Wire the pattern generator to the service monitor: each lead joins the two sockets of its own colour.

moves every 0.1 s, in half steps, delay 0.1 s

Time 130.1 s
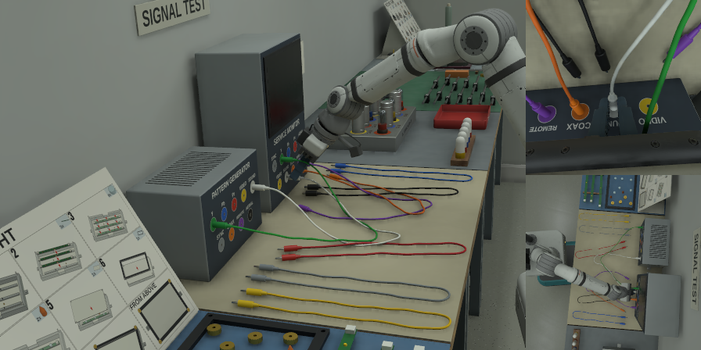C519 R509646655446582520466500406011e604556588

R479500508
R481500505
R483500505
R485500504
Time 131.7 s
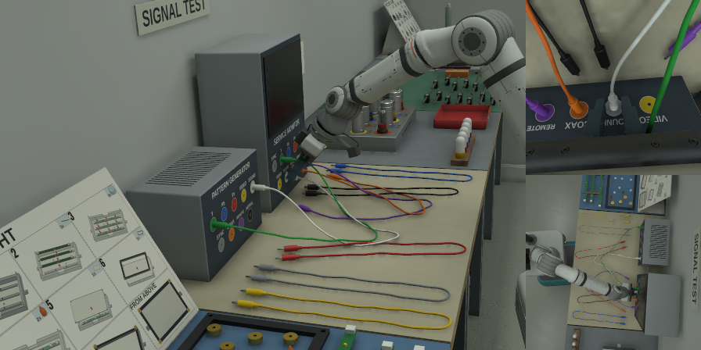C519 R508646655445581520466500406020e603556589

hold
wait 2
R506488498
R515478496499498498500
R533468499499494496500
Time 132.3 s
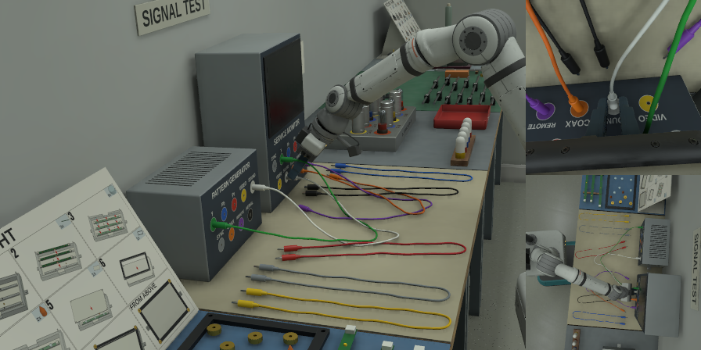C519 R509645655445581520466500406015e604556588

R549468503498490494500
R552486506498488492500
R544512509498488492500
R529544508497488490500
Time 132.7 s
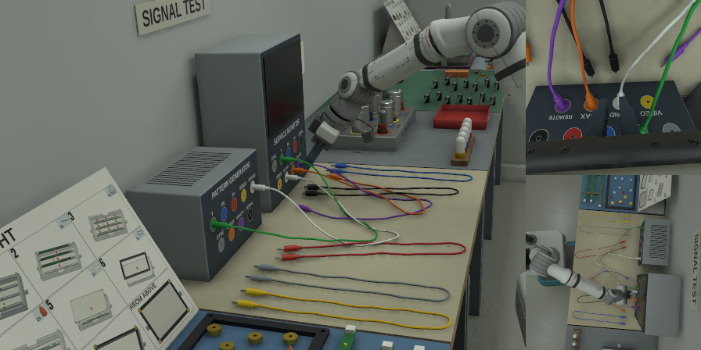C519 R518640656447584515473500404015e610553587

R518562505498488492500
R507556502498492494500
R502536501499496496500
R500516500
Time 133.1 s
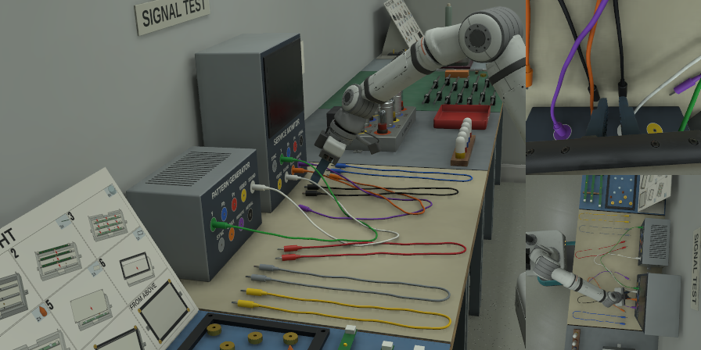C519 R522651657451586510480500402015e608556591

R501506502500498500500
hold
hold
R499498498500500500508
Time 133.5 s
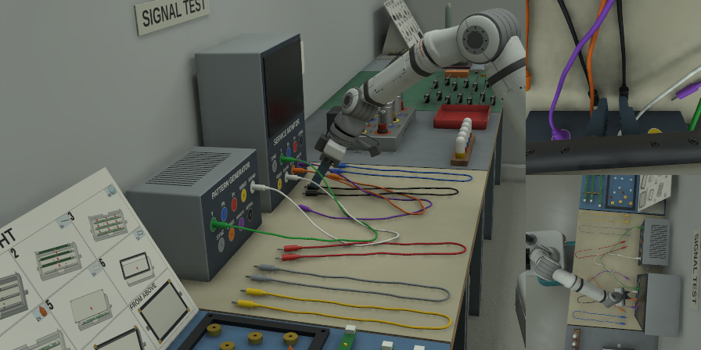C519 R522653657451586509481500402015e607556592

hold
R500500500
hold
R501500502
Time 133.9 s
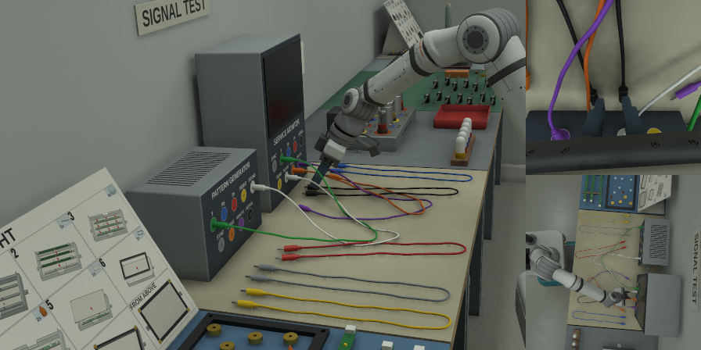C519 R522653657451587509481500402023e607556592

R500498506
R500500515
R499502527
R499504534
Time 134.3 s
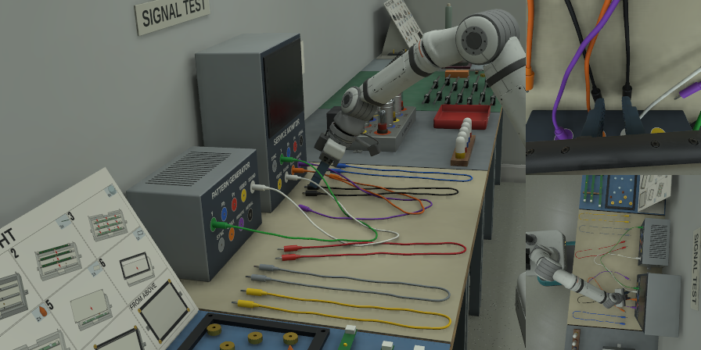C519 R522653659451587509481500402023e607557593

R498510530
R500518521
R499520513
R499518504
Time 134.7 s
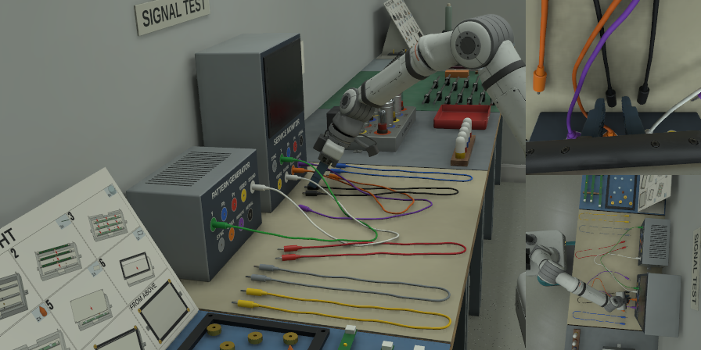C519 R521655664451587509481500402023e605560597

hold
R500504500
hold
R501500502500500500477
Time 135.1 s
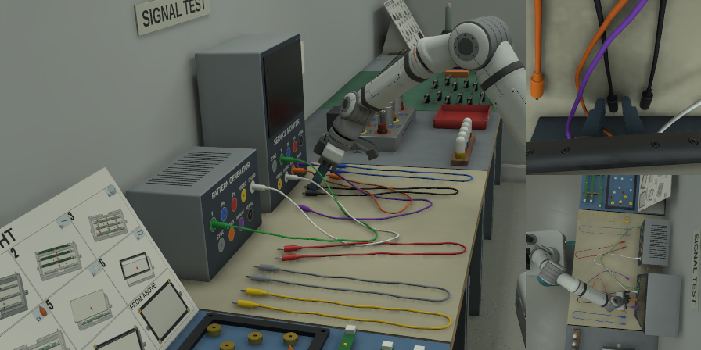C519 R521657664451586509481500402023e604560598

hold
hold
hold
hold
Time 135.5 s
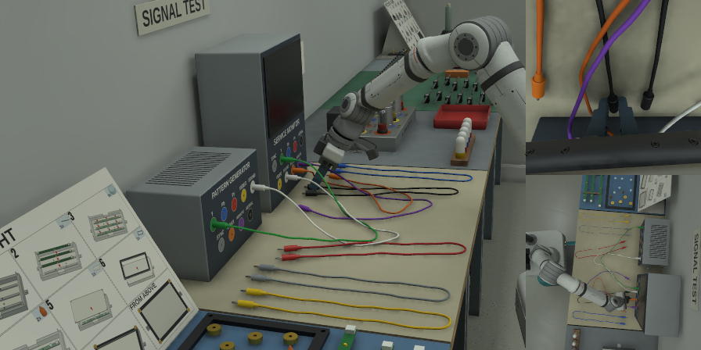C519 R521657664451586509481500402013e604561598

hold
hold
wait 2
R501490498
R502480491
